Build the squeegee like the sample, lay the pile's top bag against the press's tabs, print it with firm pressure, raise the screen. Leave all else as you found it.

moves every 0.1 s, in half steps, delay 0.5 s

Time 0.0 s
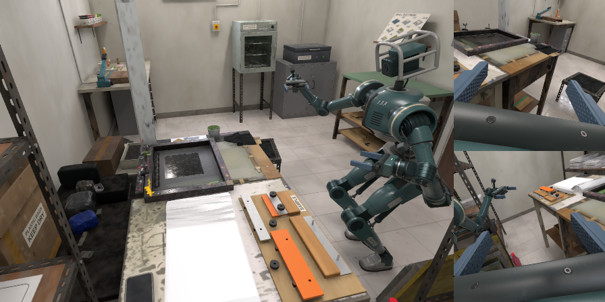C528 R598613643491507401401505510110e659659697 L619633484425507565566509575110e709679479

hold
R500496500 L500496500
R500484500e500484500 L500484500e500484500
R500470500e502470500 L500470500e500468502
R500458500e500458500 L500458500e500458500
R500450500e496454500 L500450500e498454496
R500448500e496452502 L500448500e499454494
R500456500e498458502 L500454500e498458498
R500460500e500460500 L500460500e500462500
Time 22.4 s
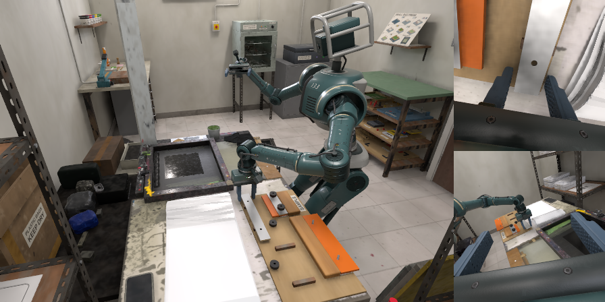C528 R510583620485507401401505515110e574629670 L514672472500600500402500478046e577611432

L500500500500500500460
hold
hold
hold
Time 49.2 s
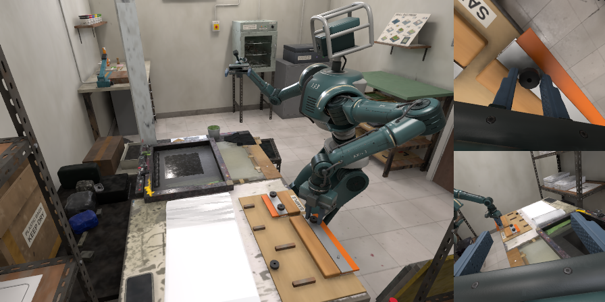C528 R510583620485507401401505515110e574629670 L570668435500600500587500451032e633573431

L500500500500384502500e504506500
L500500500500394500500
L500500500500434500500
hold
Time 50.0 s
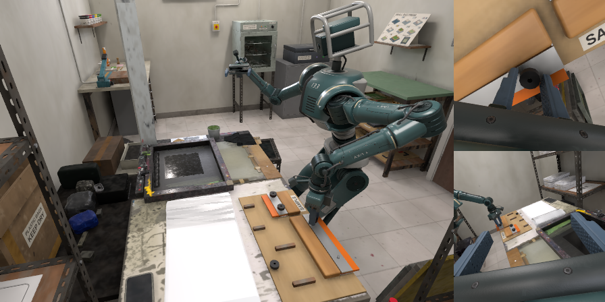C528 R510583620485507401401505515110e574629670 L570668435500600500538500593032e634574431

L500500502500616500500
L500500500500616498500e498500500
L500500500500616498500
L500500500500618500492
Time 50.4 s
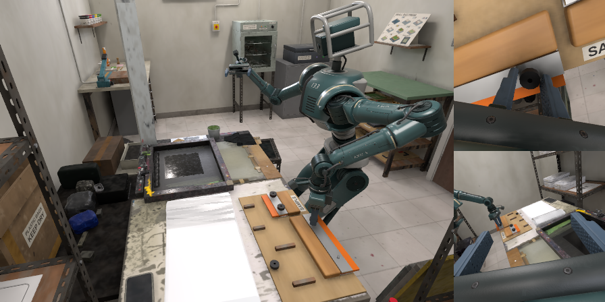C528 R510583620485507401401505515110e574629670 L570668435500600500550500586030e633573431

L500500500500618498500e502500498
L500500500500616498504
L500500500500618498500
L500500500498618498500e496498500
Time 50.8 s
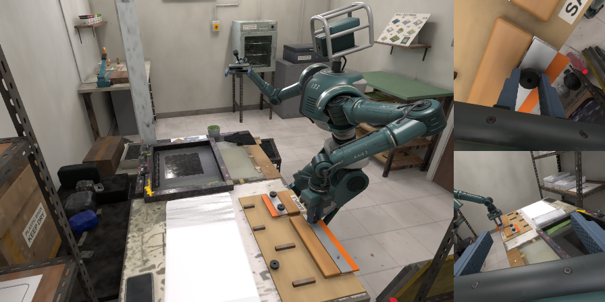C528 R510583620485507401401505515110e574630670 L570668435500600500599500516026e633573431

L500500500498618498500
L500500500500618498500
L500500500500618498500e498498500
L500500500498618500500
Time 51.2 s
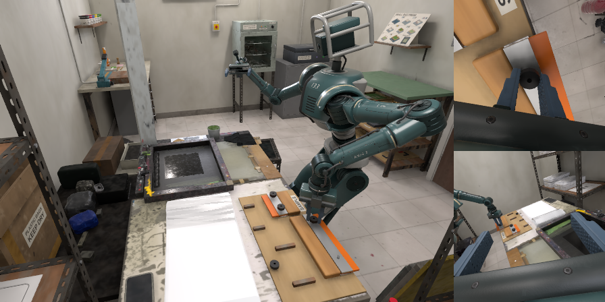C528 R510583620485507401401505515110e574629670 L570668435500600500574501433026e633572431

L500500500500618500500
L500500500500616498500e502500498
L500500500498618500500
L500500500500618498500
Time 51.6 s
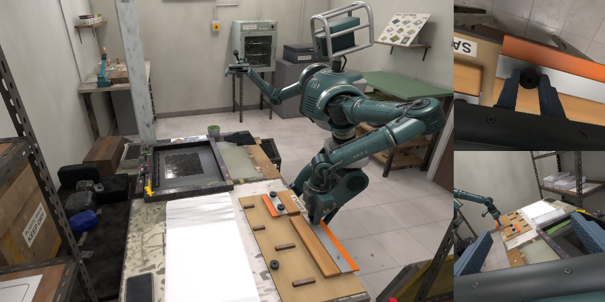C528 R510583620485507401401505515110e574630670 L570668435500600500494500400026e632572431

L500500500500618498500e498498500
L500500500500618500500
L500500498500618500500
L500500498500616498500e500500500
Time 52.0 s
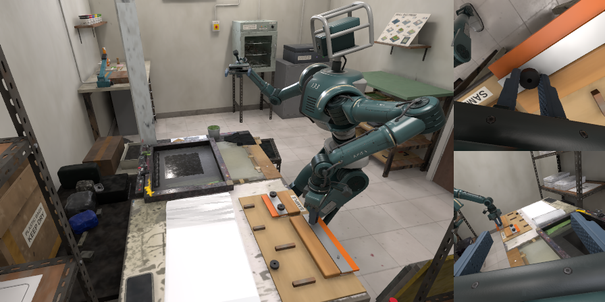C528 R510583620485507401401505515110e574629670 L570668435500600500426500433026e632571431

L498500500498618498500
L498500500498618500500
L500500500500618500500e500500500
L500500500500610498500
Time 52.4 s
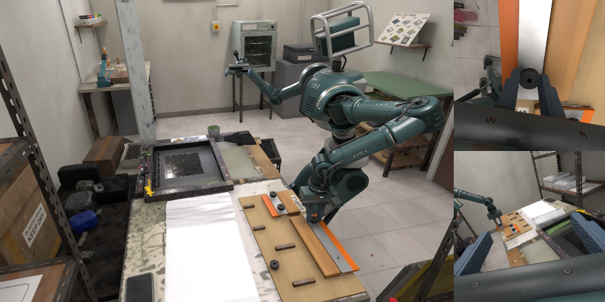C528 R510583620485507401401505515110e574629670 L570668435500600500404500527026e632570431

L500500500500568500500
L500500500500524500500
hold
hold
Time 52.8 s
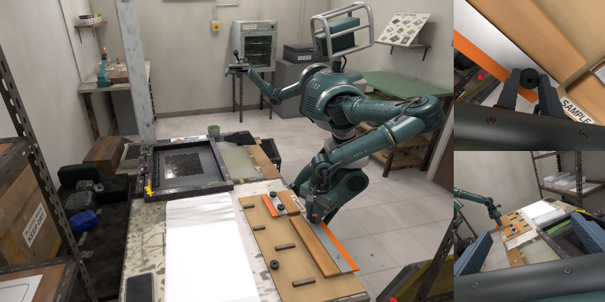C528 R510583620485507401401505515110e574629670 L570668435500600500451500587026e631570431

L500500500500450500510
L500500500500400500506e502504500
L500500500500384502500
L500500500500384502500
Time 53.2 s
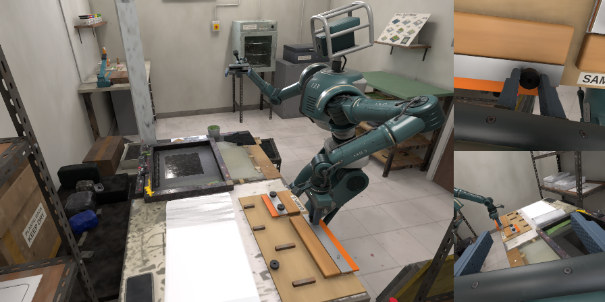C528 R510583620485507401401505515110e574629670 L570668435500600500490500600026e631570431

L500500500500384500500e502504498
L500500500500382500500
L500500500500382500500
L500500500500382500500e500504500
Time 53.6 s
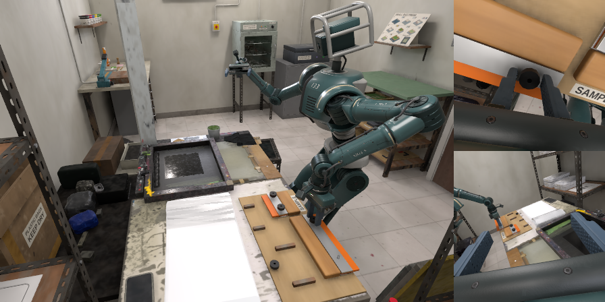C528 R510583620485507401401505515110e574630670 L570668435500600500445500584032e631570431

L500500500500382502500
L500500500500382502500e504504500
L500500500500382500500
L500500500500382500500e502506498
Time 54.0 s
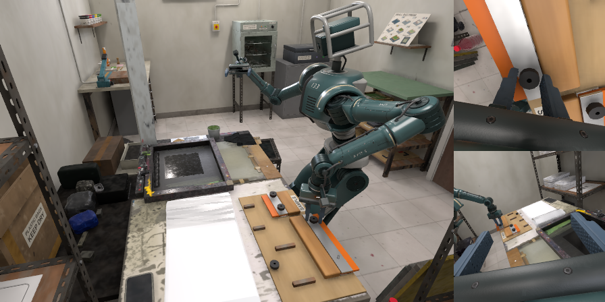C528 R510583620485507401401505515110e574629670 L570668435500600500401500511032e631571431

L500500500500382500500
L500500500500382502500
L500500500500382502500e504504500
L500500500500382500500
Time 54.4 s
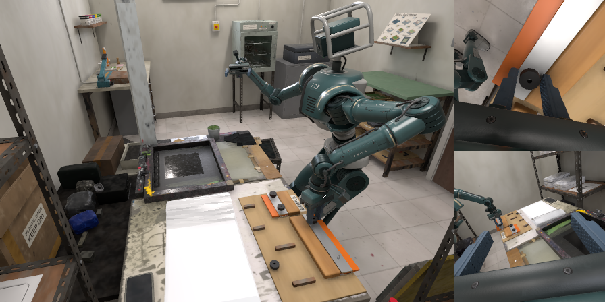C528 R510583620485507401401505515110e574629670 L570668435500600500438500422032e632571431

L500500500500382500500
L500500500500384502500e504504500
L500500500500382502500
L500500500500382502500
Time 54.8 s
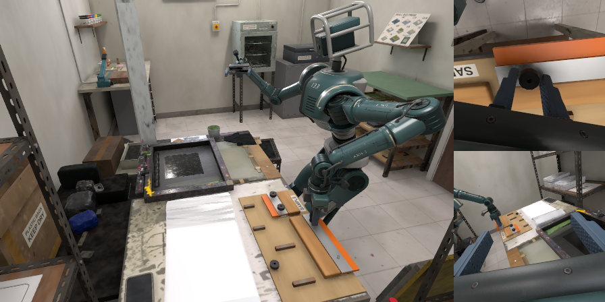C528 R510583620485507401401505515110e574629670 L570668435500600500522500402032e633572431

L500500500500382502500e502504500
L500500500500384502500
L500500500500384500500
L500500500500382500500e500506500
